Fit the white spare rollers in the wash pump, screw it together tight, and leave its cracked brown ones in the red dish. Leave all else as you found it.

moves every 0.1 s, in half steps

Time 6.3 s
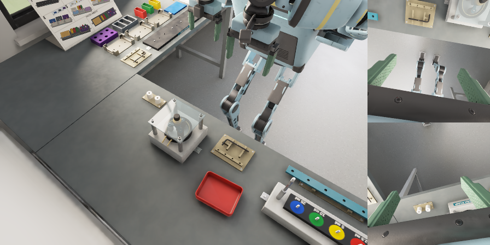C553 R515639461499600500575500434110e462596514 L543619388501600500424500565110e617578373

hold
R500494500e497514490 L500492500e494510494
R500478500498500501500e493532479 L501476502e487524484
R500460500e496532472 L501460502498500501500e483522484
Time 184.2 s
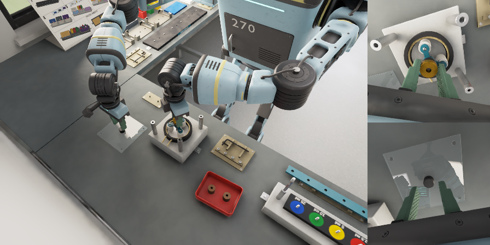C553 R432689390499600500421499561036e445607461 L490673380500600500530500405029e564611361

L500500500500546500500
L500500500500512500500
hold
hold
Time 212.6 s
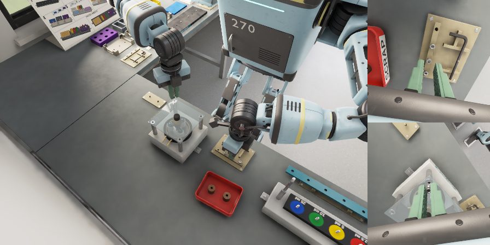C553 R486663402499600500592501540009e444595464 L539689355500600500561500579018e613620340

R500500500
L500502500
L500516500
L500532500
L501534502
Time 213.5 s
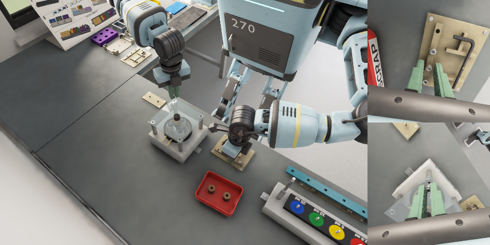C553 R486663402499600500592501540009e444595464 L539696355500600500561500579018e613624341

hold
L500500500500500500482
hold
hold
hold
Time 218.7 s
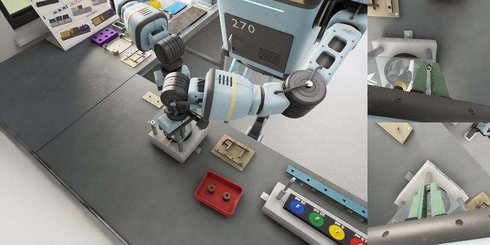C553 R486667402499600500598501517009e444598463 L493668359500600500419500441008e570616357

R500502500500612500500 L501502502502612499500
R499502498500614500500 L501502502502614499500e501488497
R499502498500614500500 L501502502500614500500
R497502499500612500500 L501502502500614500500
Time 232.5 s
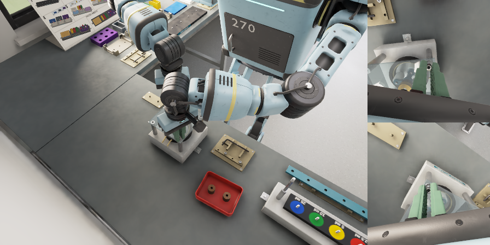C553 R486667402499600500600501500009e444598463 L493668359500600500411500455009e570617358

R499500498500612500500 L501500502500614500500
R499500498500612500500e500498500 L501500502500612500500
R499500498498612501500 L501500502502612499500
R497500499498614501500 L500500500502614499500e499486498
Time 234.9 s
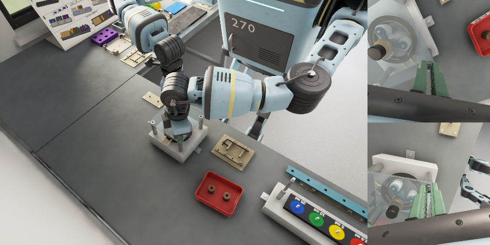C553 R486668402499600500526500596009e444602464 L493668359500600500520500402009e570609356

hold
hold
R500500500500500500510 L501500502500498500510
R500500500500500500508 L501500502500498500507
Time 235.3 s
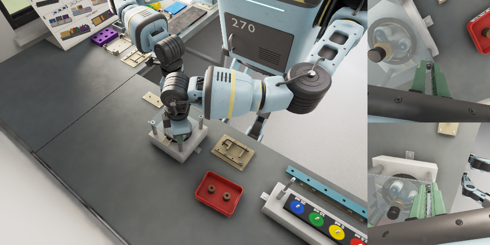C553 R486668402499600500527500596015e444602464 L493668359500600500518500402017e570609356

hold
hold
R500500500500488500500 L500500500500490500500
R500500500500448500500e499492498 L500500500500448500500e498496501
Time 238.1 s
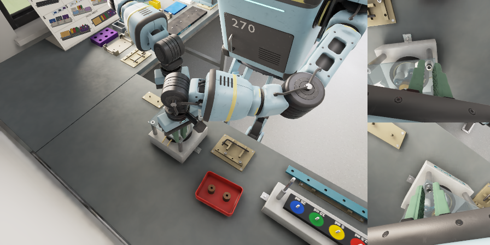C553 R486667402499600500598501520017e444598464 L493668359500600501422500438014e570618357

R500502500501430502500 L500502500500432500500
R500500500500474500500 L501500502500474500500
hold
R500500500500506500500 L501500502500506500500
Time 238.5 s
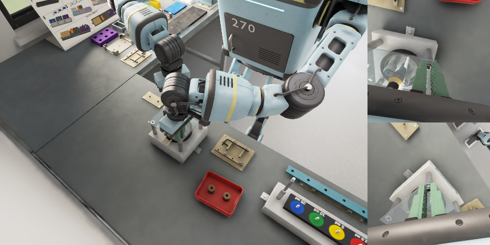C553 R486667402499600500592501540008e444598463 L493668359500600500436500423009e570618357

R500500500500544500500 L501500502500546500500
R500500500500588500500e500498500 L501500502499588498500
R499500498500608500500 L501500502499610498500
R499500498500612500500 L501500502500616500500
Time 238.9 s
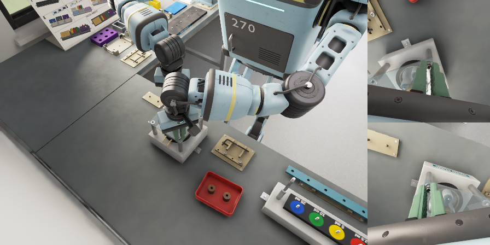C553 R486667402499600501597501477008e444598463 L493668359500600500403500477009e570617357

R499500498498612501500 L501500502502614499500e500486496
R499500498498612501500e499498503 L501500502502614499500
R497500499498612501500 L501500502500616500500
R497500499500612500500 L500500500500614500500
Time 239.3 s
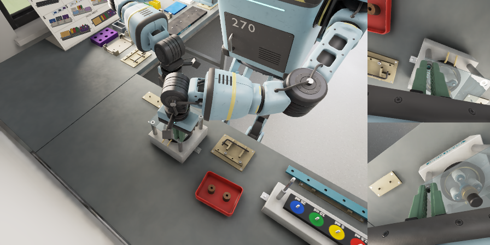C553 R486667402499600500546501411008e444599463 L493668359500600500419500559009e570614357

R497500499500614500500 L500500500500614500500
R497500499498614501500e498498501 L500500500500612500500
R497500499498612501500 L500500500500612500500e498488496
R498500501500612500500 L500500500500612500500
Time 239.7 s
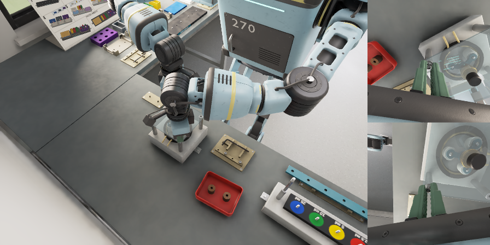C553 R486668402499600500463500407008e444599463 L493668359500600500492500600009e570613356

R498500501500614500500 L501500502500612500500
R498500501501614502500 L501500502500612500500
R498500501501612502500e500500500 L501500502500614500500e499490498
R498500501500612500500 L499500503500614500500
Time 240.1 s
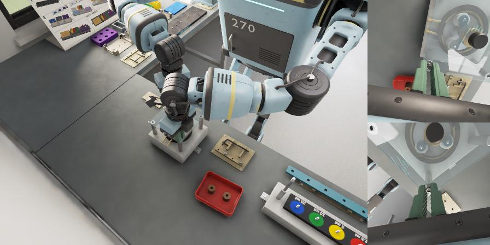C553 R486668402499600500405499467008e444600463 L493668359500600500570500571009e570612356

R498500501500612500500 L499500503500612500500
R499500503500612500500e500500500 L499500503500612500500
R499500503500614500500 L501500502500614500500
R499500503500614500500 L501500502500614500500e501490497
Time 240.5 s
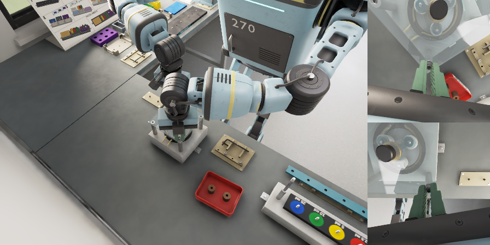C553 R486668402499600500414499550008e444600464 L493668359500600500600500494009e570611356

R499500503500612500500 L501500502500612500500
R499500503500612500500 L501500502500612500500
R501500502500612500500e502500499 L501500502500612500500
R501500502500612500500 L501500502500612500500
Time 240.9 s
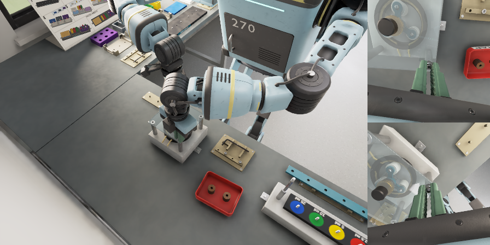C553 R486668402499600500482500598008e443601464 L493668359500600500561500420009e570610356

R501500502500610500500 L501500502500610500500
R501500502500578500500 L501500502500578500500e501494497
R500500500500534500500 L501500502500534500500
hold
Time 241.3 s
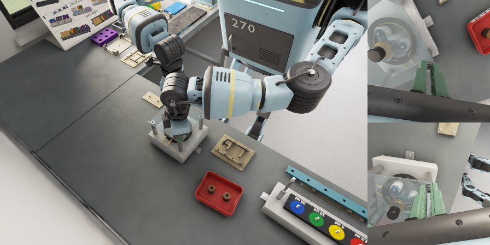C553 R486668402499600500528500596008e443603464 L493668359500600500518500402009e570609356

hold
R500500500500498500510 L501500502500500500510
R500500500500498500508 L501500502500500500507
hold
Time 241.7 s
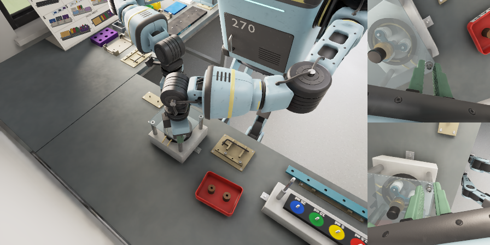C553 R486668402499600500527500596016e443603464 L493668359500600500518500402016e570609356

hold
L500500500500498500500
R500500500500466500500e500492500 L500500500500464500500
R500500500500420500500 L500500500500420500500
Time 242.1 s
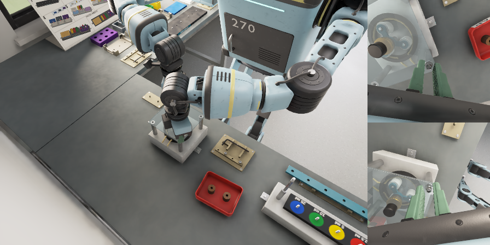C553 R486668402499600500508500600016e443602464 L493668359500600500537500407016e570609356

R500500500500394500500 L500500500500394500500
R500500500502390499500 L500500500500388500500
R500500500500388500500e501492497 L500500500500388500500e500500500
R501500502500388500500 L500500500500388500500
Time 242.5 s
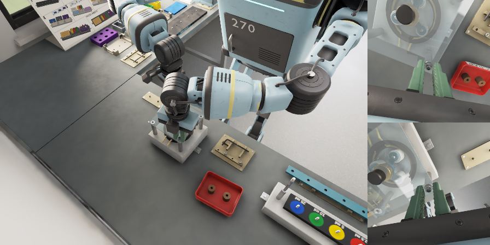C553 R486668402499600500431499572016e444601464 L493668359500600500594500466016e570610356

R500498500500388500500 L500498500500388500500
R500500500500388500500 L500500500500388500500
R500500500500388500500e502492499 L500500500500388500500e498500501
R500500500500388500500 L500500500500388500500
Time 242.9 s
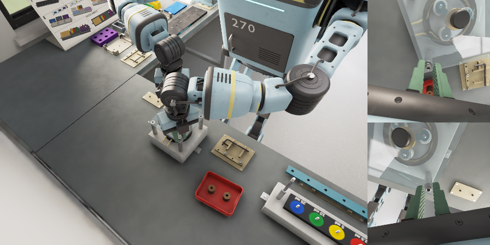C553 R486667402499600500400499495016e444600464 L493668359500600500587500549016e570611356

R499500498500388500500 L500498500500388500500
R500502500500386500500 L500504500500386500500
R500500500500386500500e500494500 L499500498500386500500e498502501
R500500500500388500500 L500500500500388500500
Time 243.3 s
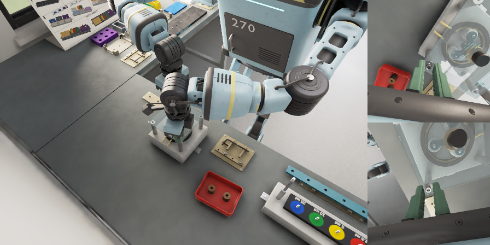C553 R486668402499600500439499421016e444600464 L493668359501600500519500598016e570612356

R500498500500388500500 L500498500500388500500
R500500500500388500500 L501500502502388499500
R500500500500388500500e501492497 L500500500500388500500e500504500
R500500500500388500500 L500502500500388500500
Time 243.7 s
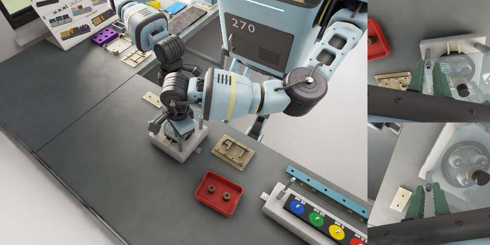C553 R486668402499600500519500402016e444599464 L493668359501600500439500579016e570614357

R500500500500388500500 L500498500500388500500
R500500500500386500500 L500500500500388500500e501506502
R500500500501386502500 L500500500500388500500
R500500500501388502500 L500500500500388500500
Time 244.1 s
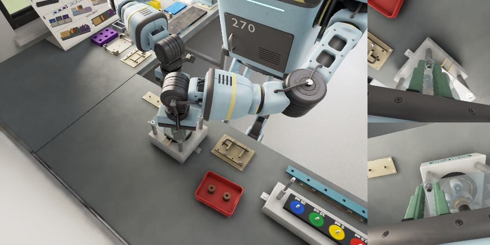C553 R486668402499600500587501451016e444599464 L493668359500600500400500506016e570615357

R500500500502388499500e501494497 L500502500500388500500
R500500500500388500500 L500500500500386500500e500506500
R500500500500388500500 L500500500500388500500
R500500500500414500484 L500500500500414500484
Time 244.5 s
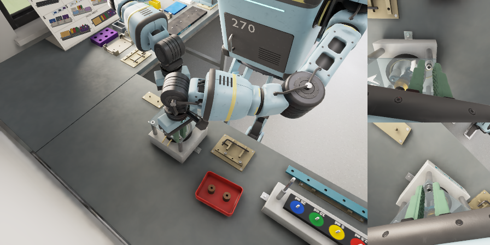C553 R486668402499600500595501531015e444598463 L493668359500600500429500430016e570617357

R500500500500460500500 L500502500500458500500
hold
hold
R500500500500526500500 L501498502500526500500
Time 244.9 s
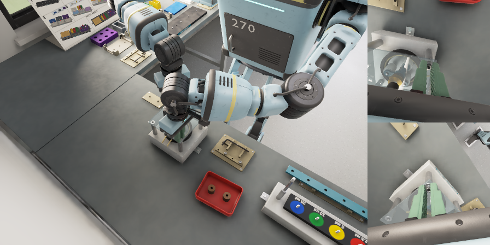C553 R486668402499600500593501538009e444598463 L493668359500600500435500424009e570618358

R500500500500570500500 L501498502500572500500
R500500500500602500500e502496499 L501498502500604500500e501486497
R500500500500612500500 L501498502500614500500
R500500500500612500500 L500498500500616500500
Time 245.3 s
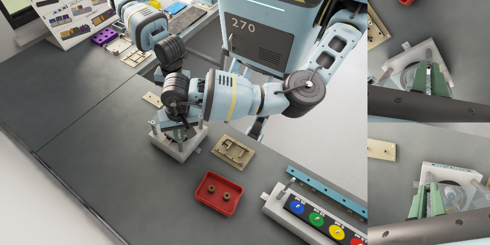C553 R486668402499600500593501464009e444598463 L493668359500600500401500490009e570616357

R498500501500612500500 L500498500500614500500e500488496
R498500501500614500500 L500498500500612500500
R498500501500612500500e500498500 L500498500500612500500
R498500501500612500500 L500498500500612500500
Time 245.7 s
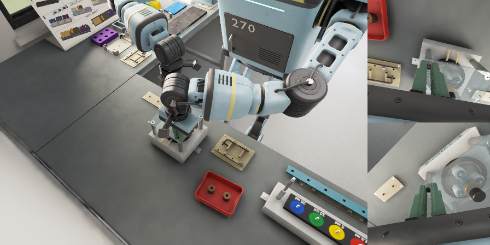C553 R486668402499600500534500406009e444599463 L493668359500600500428500569009e570615357

R498500501500612500500 L500498500500612500500
R498500501500614500500 L500498500500614500500e499488498
R498500501500614500500 L500498500500614500500
R498500501500612500500e500496500 L500498500500612500500
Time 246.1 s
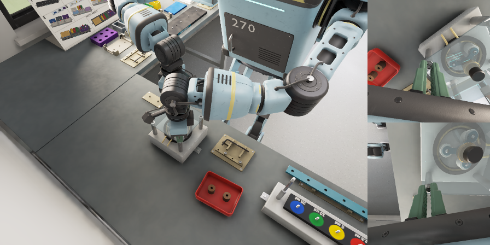C553 R486668402500600500451500413009e444600464 L493668359501600500505500600009e570613356

R498500501501612502500 L498498501500612500500
R498500501501612502500 L499498503500612500500e499490498
R498500501500612500500 L499498503500612500500
R498500501498612501500 L499498503500612500500
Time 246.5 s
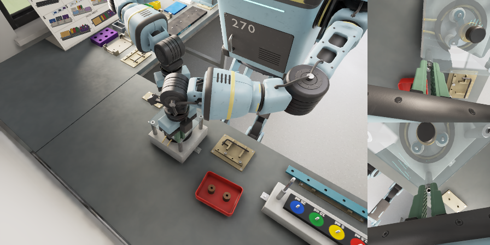C553 R486668402499600500402499479009e444600463 L493668359501600500578499562009e569611356

R498500501498614501500 L499498503500614500500
R498500501500614500500e500498500 L499498503501614502500e502490499
R498500501500612500500 L499498503501612502500
R498500501501612502500 L501498502500612500500
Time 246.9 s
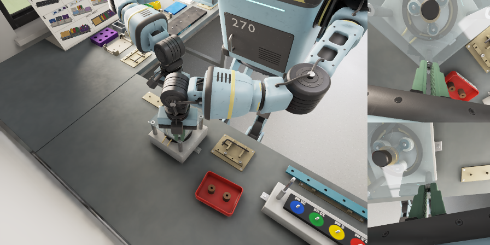C553 R486668402499600500420499560009e444601464 L493668359500600500598500481008e570610356

R498500501501614502500 L500498500500614500500
R498500501500614500500e500500500 L500500500500614500500e501492497
R498500501500614500500 L500500500500614500500
R501500502500614500500 L500500500500614500500
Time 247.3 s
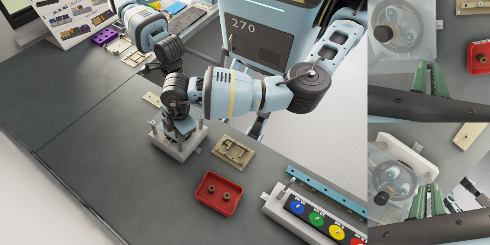C553 R486668402499600500494500600009e444601464 L493668359500600500550500413009e570609356

R501500502500596500500 L498500501500596500500
R500500500500552500500 L498500501500552500500
hold
hold
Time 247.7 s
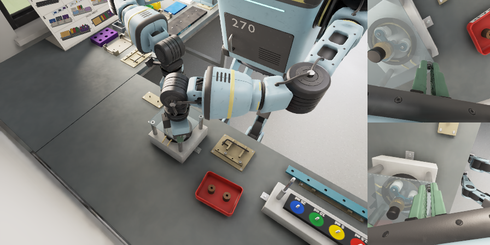C553 R486668402499600500527500596009e443602464 L493668359501600500519500402008e569609356

R500500500500500500510 L501500502501500502510
hold
L500500500500500500500
hold
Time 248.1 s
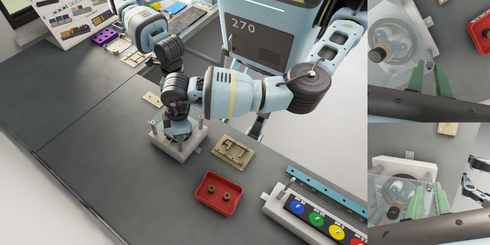C553 R486668402499600500527500596019e444602464 L493668359500600500519500402018e570610356

R500498500 L500498500
R500490500 L500490500
R500480500 L502478499
R508470493500488500500 L509468491500486500500e509476491
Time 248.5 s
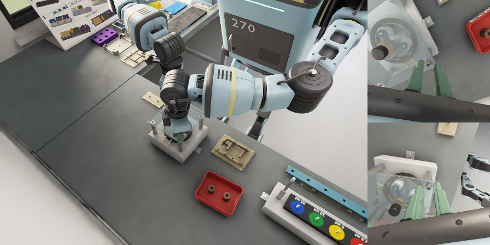C553 R486665402499600500526500597019e443601464 L493665359500600500520500402018e570608355

R517462482500474500500 L518464479500466500500
R535470459500444500500e523478454 L536474458500436500500
R553488438500412500500e537488430 L554490439500406500500
R563498427500396500500e548498420 L563498427500390500500
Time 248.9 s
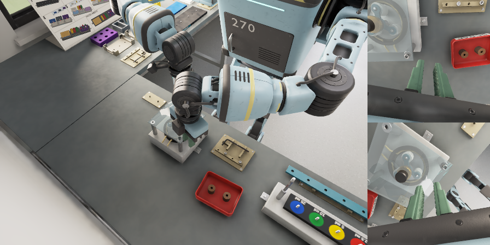C553 R495660391499600500475499597019e448598454 L502660348500600499569500428018e578605350

R565500426500394500500 L563500427502388499500
R563498427500394500500 L561498431500390500500
R564498429500394500500 L563498432500388500500
R564506434500394500500 L562498430500388500500e556498477
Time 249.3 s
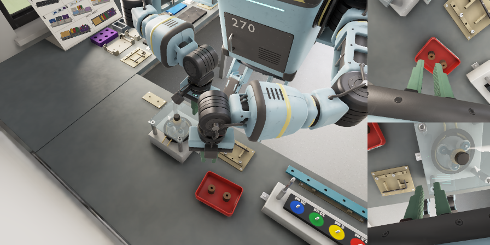C553 R509660375499600501413498549019e462599437 L517660333500600500600500505018e591606343

R563516439497392499500 L561498428500388500500e553494480
R558532448497392499500 L562498430500390500500e551498484
R556546456500392500500 L561496433500392500500e545500487
R555560463500394500500 L540498456502426499500e528500494
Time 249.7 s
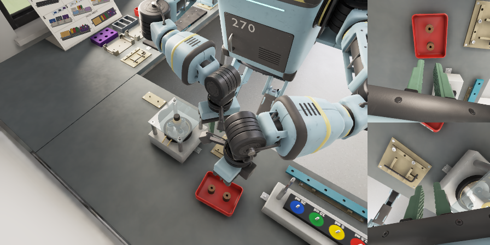C553 R522668364498600501405499470019e476603426 L530660318500600500566500576018e603605340

R553570472497396499500 L516500483500472500500
R541570480497414499500 L501500497499496498500
R529564487500436500500
R516558491500464500500
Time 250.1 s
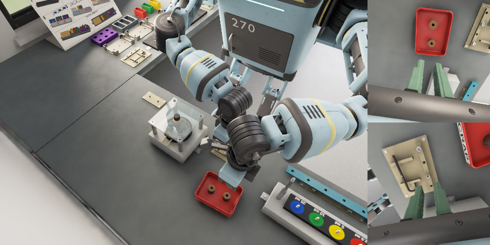C553 R530683360498600501437499422019e487612421 L531660317501600500561499579018e604605339

R507552496
R500532500
R500512500
hold
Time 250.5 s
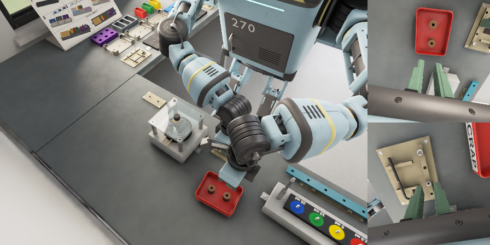C553 R530689360498600500439499421019e489616421 L531660317501600500561499579018e604605339

hold
R500518500
R500534500
R502534499
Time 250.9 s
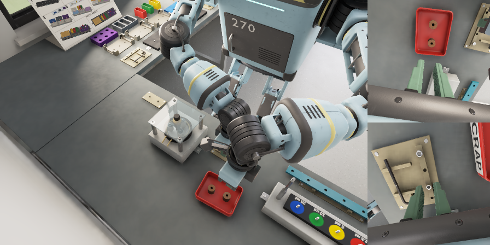C553 R531693360498600500439499421019e490618421 L531660317501600500561499579018e604605339

R502522499
R500510500
R498504501
hold
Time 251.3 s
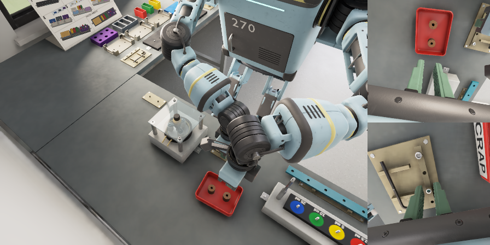C553 R530696360498600500439499421019e491620421 L531660317501600500561499579018e604605339

hold
R500500500500500500481
hold
hold
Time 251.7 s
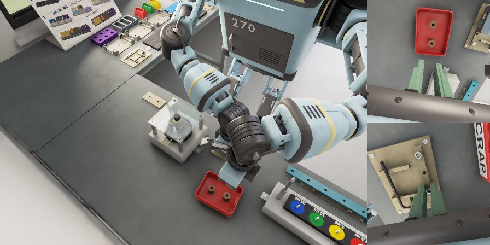C553 R530696360498600500439499421009e491620421 L531660317501600500561499579018e604605339

hold
R500498500
R500488500
R498476501500498500500
R495456503500490500500
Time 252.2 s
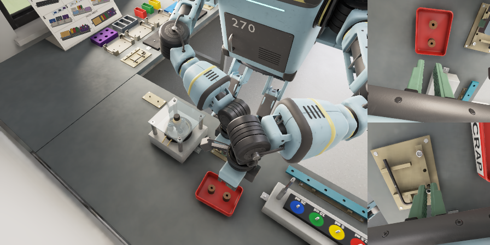C553 R530692360498600500440499420009e490618421 L531660317501600500561499579018e604605339

R487438505500478500500
R473424512500452500500
R459416520500428500500 L502504508
R453412523502420499500 L515524537
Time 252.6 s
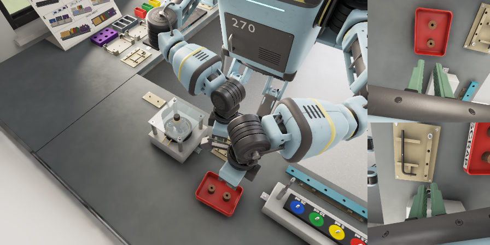C553 R523674363499600499477499403009e481609423 L531660319501600500561500579018e604606339

R452416524503418501500 L531544570
R443428524501416502500 L538554584
R431444524500416500500 L539554586
R417466522502418499500 L538554587e540522499
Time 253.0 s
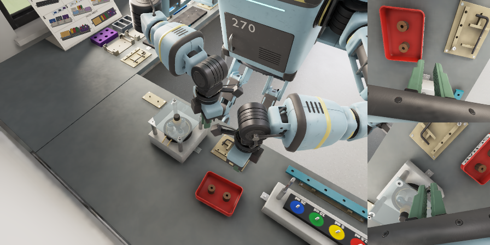C553 R510660368499600499540500408009e469600431 L539672337501600500561500579018e614612339

R407482521503416501500 L536554583
R403492523503416501500 L528552564
R401496524500416500500e452492551 L519552544
R399498523500416500500 L511552524
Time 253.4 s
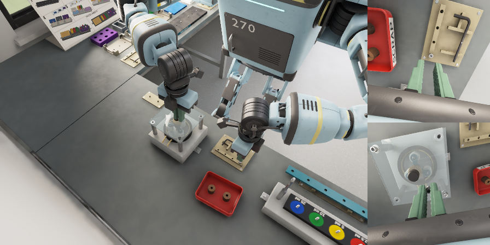C553 R488658374499600500587501450009e458598441 L545684350501600500561500579018e619617339

R399498523500418500500 L504548507
R404502520500420500500 L501530502
R415506519501426502500 L500510500
R448518512501454502500
